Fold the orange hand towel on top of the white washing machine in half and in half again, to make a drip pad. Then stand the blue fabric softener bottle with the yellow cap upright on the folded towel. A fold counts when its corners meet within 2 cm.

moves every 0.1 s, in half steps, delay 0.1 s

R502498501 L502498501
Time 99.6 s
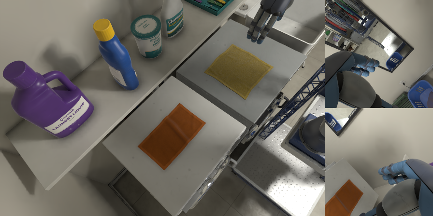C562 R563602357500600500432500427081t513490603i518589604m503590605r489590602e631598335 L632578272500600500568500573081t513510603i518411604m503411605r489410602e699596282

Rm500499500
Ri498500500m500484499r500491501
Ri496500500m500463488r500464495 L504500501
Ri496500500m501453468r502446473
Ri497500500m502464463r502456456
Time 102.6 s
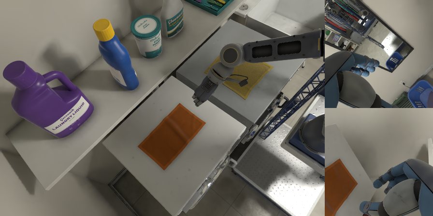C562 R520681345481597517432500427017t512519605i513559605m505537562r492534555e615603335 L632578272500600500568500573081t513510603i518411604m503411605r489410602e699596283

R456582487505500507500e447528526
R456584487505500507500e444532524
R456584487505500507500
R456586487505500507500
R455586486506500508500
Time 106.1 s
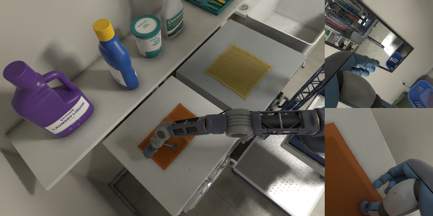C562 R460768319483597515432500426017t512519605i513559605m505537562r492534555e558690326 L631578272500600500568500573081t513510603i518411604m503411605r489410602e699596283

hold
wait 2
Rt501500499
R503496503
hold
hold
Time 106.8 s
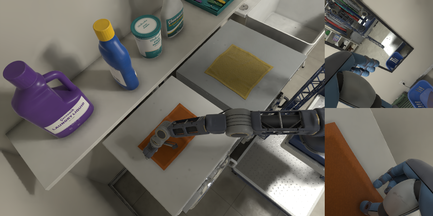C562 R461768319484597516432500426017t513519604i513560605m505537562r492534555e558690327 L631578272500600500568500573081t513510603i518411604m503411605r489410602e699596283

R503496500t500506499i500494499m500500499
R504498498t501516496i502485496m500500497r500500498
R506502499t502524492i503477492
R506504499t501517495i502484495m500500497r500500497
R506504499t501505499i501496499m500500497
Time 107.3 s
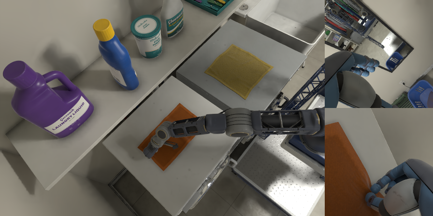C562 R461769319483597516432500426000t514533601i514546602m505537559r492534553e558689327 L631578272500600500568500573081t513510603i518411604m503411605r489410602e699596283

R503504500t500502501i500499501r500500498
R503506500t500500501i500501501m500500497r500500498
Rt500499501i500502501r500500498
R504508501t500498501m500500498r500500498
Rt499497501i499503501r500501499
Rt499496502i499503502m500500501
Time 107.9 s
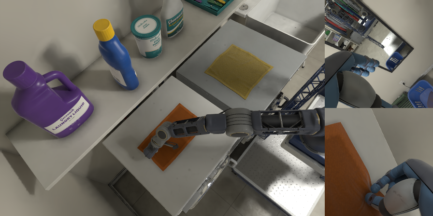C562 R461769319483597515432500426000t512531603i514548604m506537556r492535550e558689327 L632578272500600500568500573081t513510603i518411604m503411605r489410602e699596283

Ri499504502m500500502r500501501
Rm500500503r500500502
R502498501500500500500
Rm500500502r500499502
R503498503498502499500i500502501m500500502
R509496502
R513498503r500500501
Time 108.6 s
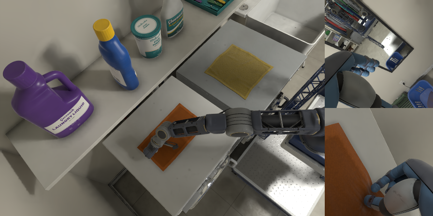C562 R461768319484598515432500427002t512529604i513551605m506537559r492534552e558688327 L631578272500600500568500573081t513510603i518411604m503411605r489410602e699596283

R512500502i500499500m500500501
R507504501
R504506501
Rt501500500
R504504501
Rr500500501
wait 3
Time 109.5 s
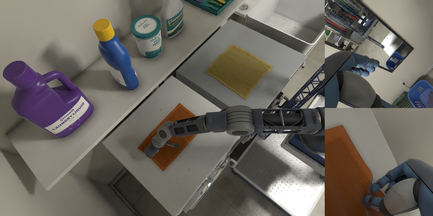C562 R462769319483597515432499427002t512529604i513550605m506537560r492534554e558685327 L631578272500600500568500573081t513510603i518411604m503411605r489410602e699596283

R504506501
hold
R504504501
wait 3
R504506501
hold
hold
Rt501503500i500497499
R504504501t502511497i502489496m500500499r500500499
Rt503520492i504480491m500500498r500500498
Rt504523489i505478489m500500497
Rr500500498
Rt503522489m500500497r500500498
Ri504479489r500500498
Rt503522489i504478489m500500497r500500498
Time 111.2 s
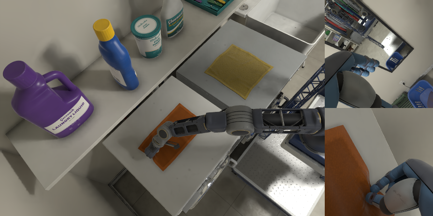C562 R463769319483597515432500427000t512534603i514546604m506537556r492534551e558686327 L631578272500600500568500573081t513510603i518411604m503411605r489410602e699596283

Rr500500498
R503496503497500500500t503523489i504478488m500500498r500501498
R508488506487498494500i504477488m500501498r500501498
R511480515475498492500
R515474520471498494500r500501499
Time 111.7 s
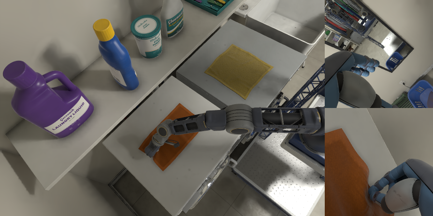C562 R464767320487599505432495427000t508543599i516536600m506538553r492535548e558686331 L631578272500600500568500573081t513510603i518411604m503411605r489410602e699596283

R516470521468498497500t507514493i502488492
R519474524471498504500t504492506i498510506m500499510r500499508
R516486516482498506500r500498508
R506492505495500503500i498508505
R503496500t507501500i499500500m499500502r500500502
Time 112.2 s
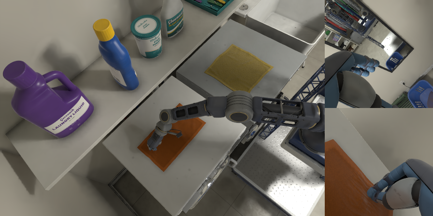C562 R467762323485598486433480428000t507541603i515539604m506537562r492534555e560684341 L631578272500600500568500573081t513510603i518411604m503411605r489410602e699596283

Rt507509497i501491496m500500497r500500498
Rt506501500i500499500m500500497
Rt505499501i500502501
R497496495507500501500t505494502i500506502
R490498487518502500500t504486502i499514502m500500501r500500501
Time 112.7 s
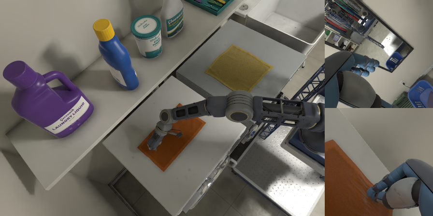C562 R467762323485598488433481428000t507540602i516538604m505537559r492534553e560683340 L631578272500600500568500573081t513510603i518411604m503411605r489410602e699596283

R487498481523502498500t504479501i499522502m500500503r500500502
R487498481524502499500t504479502i499522502
R488500483521502499500i499514500
R490502484518500500500t501494500i499505500r500500501
R492510488514500501500
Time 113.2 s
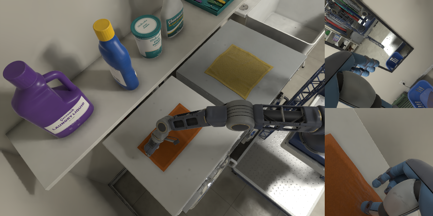C562 R463763319486599508432497427018t511518604i514561606m505537562r492534555e558683329 L631578272500600500568500573081t513510603i518411604m503411605r489410602e699596283

R494512492510500500500
R498514496t501500500i499500499
R500516497
R500510500
hold
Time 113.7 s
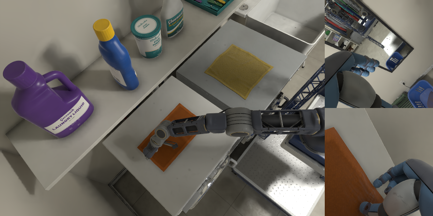C562 R461767318486598513432500427019t512518604i513561605m505537562r492534556e558689327 L631578272500600500568500573081t513510603i518411604m503411605r489410602e699596283

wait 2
R503500500
R501502498
R501504498
R502504501t500504500i500496500
R503506503t501511498i501489498m500500498r500500498
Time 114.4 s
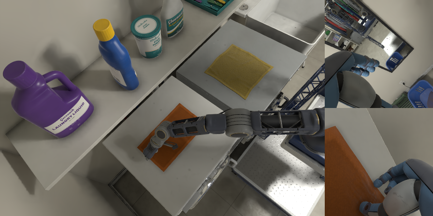C562 R461768318486598513432500427018t512518604i513561605m505537562r492534556e558691327 L631578272500600500568500573081t513510603i518411604m503411605r489410602e699596283

R503506503t502519495i502482495m500500497
R503506500t502514497i502487497r500500497
Rt500505500i500497500m500500497
Rt500499501i499502501r500500498
R504504501t500499501i499502501m500500497r500500498
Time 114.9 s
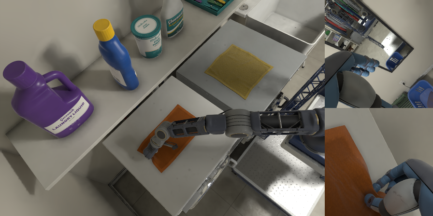C562 R461769318486598513432500427000t513530602i514548603m506537559r492534552e558692327 L631578272500600500568500573081t513510603i518411604m503411605r489410602e699596283

Ri499502501r500500498
Rt500498501i500503501m500500498r500501498
Ri500502501m499500500r500501499
Rt501506499i501494499m500500501r500501500
Rt502515494i503485494m500500501
Rt503522490i504479490m500500498r500501499
Ri503480490r500501498
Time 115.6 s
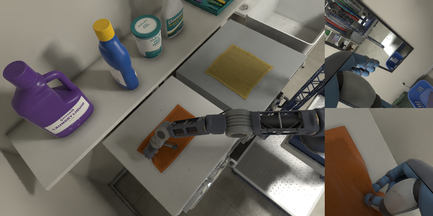C562 R461769318486598513432500427000t513532603i515547603m505537557r492535550e558692327 L631578272500600500568500573081t513510603i518411604m503411605r489410602e699596283

Rt502521490
Rt503522490m500501498r500501498
Ri504480490
hold
R502496501t503523490i504479490m500500499
R505490507491500498500t503523489
R511484512480500499500i504479489
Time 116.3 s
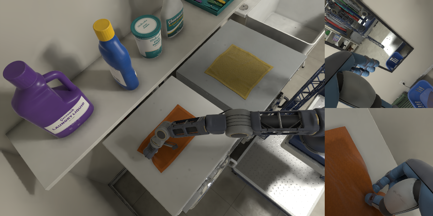C562 R461768318486598512432500427000t513532603i514546604m505538553r492536547e558691328 L631578272500600500568500573081t513510603i518411604m503411605r489410602e699596283

R516476518474500500500t503524488i504478488
R519470521473498501500
R524472525471498507500i504478488
R525476529470498511500
R529478531473498514500
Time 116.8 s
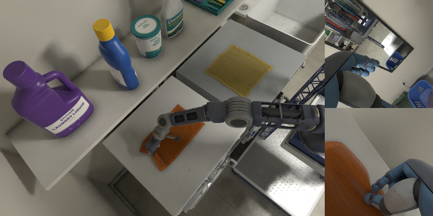C562 R466762322483598487433479429000t513532603i514546604m505538553r492536547e560683342 L631578272500600500568500573081t513510603i518411604m503411605r489410602e699596283

R531480531476498516500
R522486521483500512500
hold
hold
hold
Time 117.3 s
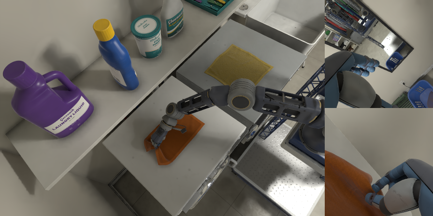C562 R470759327475593473436463433000t513533603i514547604m505538553r492536547e563681353 L631578272500600500568500573081t513510603i518411604m503411605r489410602e699596283

R503498503499500502500
hold
hold
hold
hold
R520494519490498510500
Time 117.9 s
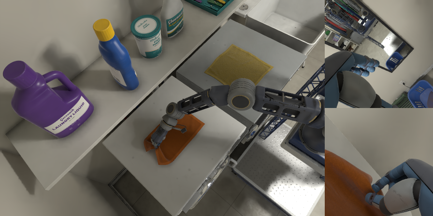C562 R470759327474593472436462433000t513533603i514547604m505538553r492536547e564681353 L631578272500600500568500573081t513510603i518411604m503411605r489410602e699596283

R538492539478498521500
R546492551473500527500
R547492549473500527500
R549494554475500524500
R554498557478500521500
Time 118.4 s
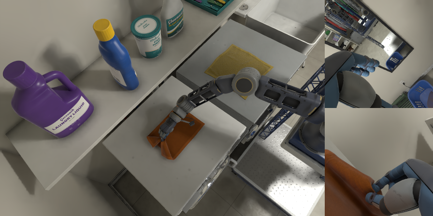C562 R481758339456577454448436444000t513533603i514547604m505538553r492536547e575686374 L631578272500600500568500573081t513510603i518411604m503411605r489410602e699596283

R557498557482498516500
R557498557485498511500
R557500557490500510500i505476487e538504539
R554502557492500506500
R552500556496500505500
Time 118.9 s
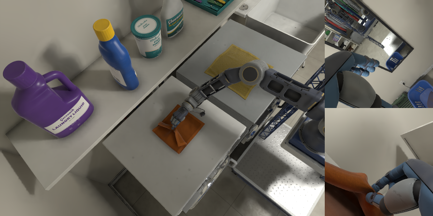C562 R495757354448565445456424452000t512534603i514547605m505538553r492536547e586690387 L631578272500600500568500573081t513510603i518411604m503411605r489410602e699596282

R553502555
R552502553499498502500
R547504549
R542506543501500498500
R536508538503500497500
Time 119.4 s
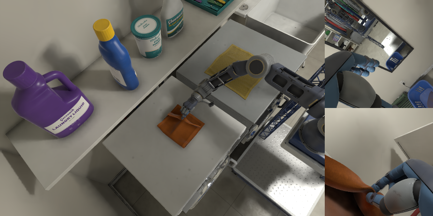C562 R508759368448564444456423453000t512534603i514547605m505538553r492536547e594689394 L631578272500600500568500573081t513510603i518411604m503411605r489410602e699596282

R528514529505500494500
R521518522508500491500
R511510512
hold
hold
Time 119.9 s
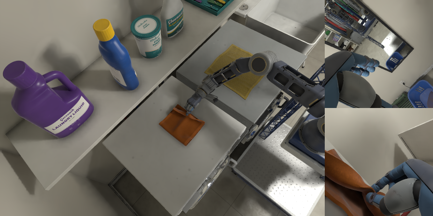C562 R513762373451569447453427450000t512534603i514547605m505538553r492536547e596688395 L631578272500600500568500573081t513510603i518411604m503411605r489410602e699596282

R503498500502500501500
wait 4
R501498498
hold
R501498498
hold
hold
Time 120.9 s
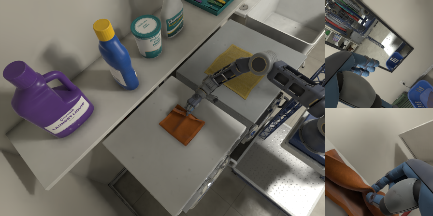C562 R513762373450569447453428449000t512534603i514547605m505538553r492536547e596688395 L631578272500600500568500573081t513510603i518411604m503411605r489410602e699596282

hold
Rt503520491i504479489m500500501
Rt502507497i502491496m500500502r500498503
Rt501491501i500506500m500499505r500497506
Rt500486502i499512501m500499508r500499506
Rt500484502i498513501r500499505
Rt500490501i499509501r500500503
Rt500497500i500503500m500500502
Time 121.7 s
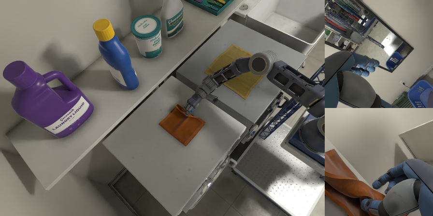C562 R513762373450569447453428449017t513519605i513560605m505537561r492534555e596688395 L631578272500600500568500573081t513510603i518411604m503411605r489410602e699596282

hold
R506490505504500495500i500499500
R516476516512500489500
R525466523516500484500
R526462524517500483500
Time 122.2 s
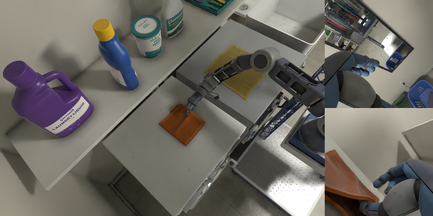C562 R516758375456576452448435444017t513519604i513560606m505536562r492534555e597679396 L631578272500600500568500573081t513510603i518411604m503411605r489410602e699596282

R525462526520500483500
R524462525520500483500
R519470518513500487500
R511486509505500494500
R503496503501500498500
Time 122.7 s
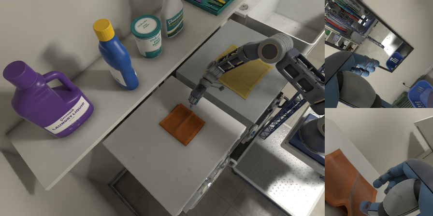C562 R521751381466586463441450437017t513519604i513560606m505536562r492534555e599664393 L632578272500600500568500573081t513510603i518411604m503411605r489410602e699596282

hold
hold
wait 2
R500500500501502498500
R496502499501506493500
R488506495501512486500
